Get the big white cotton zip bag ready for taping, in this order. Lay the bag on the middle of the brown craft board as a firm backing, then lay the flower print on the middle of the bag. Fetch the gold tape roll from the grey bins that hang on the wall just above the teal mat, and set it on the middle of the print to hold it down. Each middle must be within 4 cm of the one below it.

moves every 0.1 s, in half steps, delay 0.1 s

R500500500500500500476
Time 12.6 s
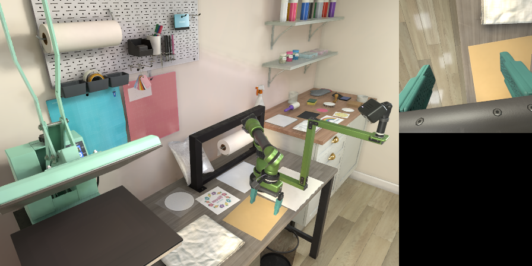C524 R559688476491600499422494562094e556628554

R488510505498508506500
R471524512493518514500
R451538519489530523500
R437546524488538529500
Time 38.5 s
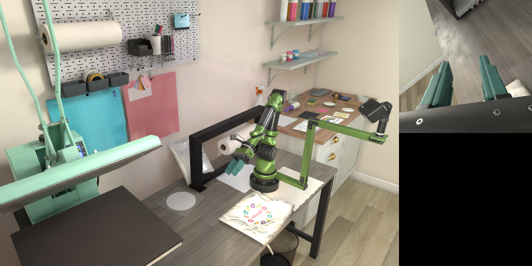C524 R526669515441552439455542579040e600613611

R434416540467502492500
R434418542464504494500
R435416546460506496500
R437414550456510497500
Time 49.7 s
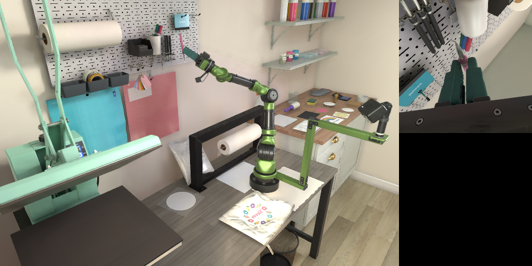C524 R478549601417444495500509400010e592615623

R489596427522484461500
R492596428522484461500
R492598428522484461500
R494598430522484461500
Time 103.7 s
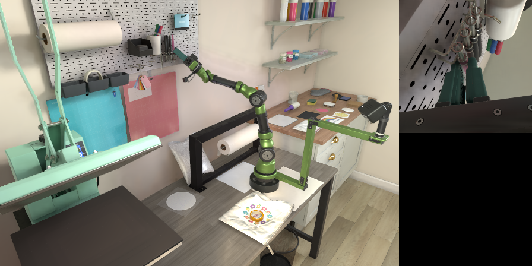C524 R464550623428433482524500403010e571611598

R500500500500500500510
R500500500500500500505
hold
hold
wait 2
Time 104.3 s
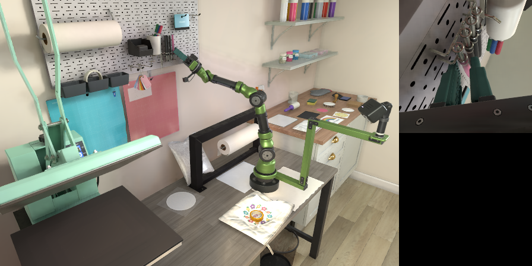C524 R464550623428433482524500403015e571611598

R500500500500506500500
R500500500500516500500
R502498498500528500500
R500500498500538500500
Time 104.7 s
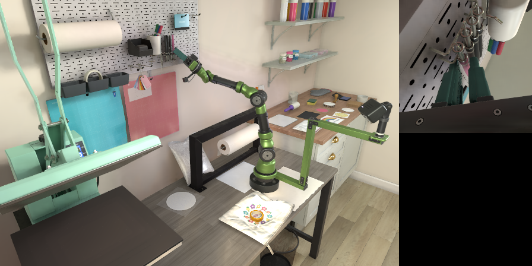C524 R464550623427433486519500402015e573611597

R502500498500542500500
R500500498500544500500
R500500498500540500500
R500502498502534500500
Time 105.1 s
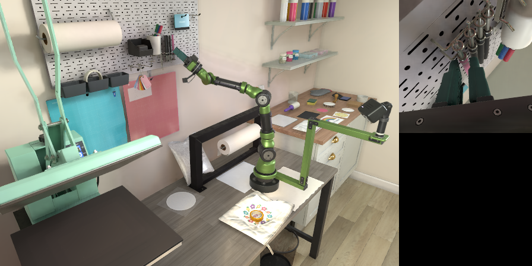C524 R464550622426433508490499401015e578610595

R500500500502524498500
R500500500500512498500
hold
hold
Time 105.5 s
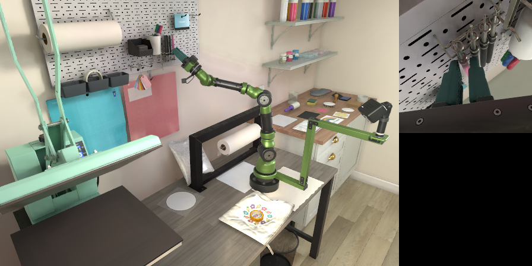C524 R464550622428433520473500404015e579610595

hold
hold
hold
R500500500500500500485
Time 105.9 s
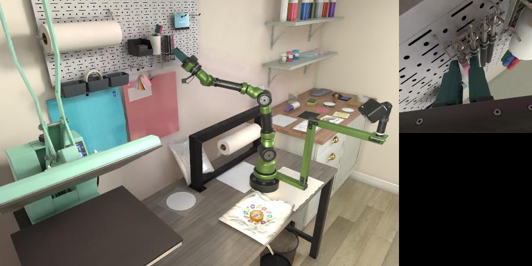C524 R464550622428433521473500404015e579610595

hold
hold
hold
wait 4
R500500502500490502500
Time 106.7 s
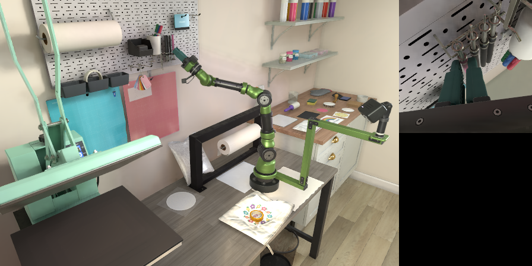C524 R464550622428433521473500404010e579610595

R500500502500476502500
R500500502500466500500
R500498502500460500500
R500500502500456500500
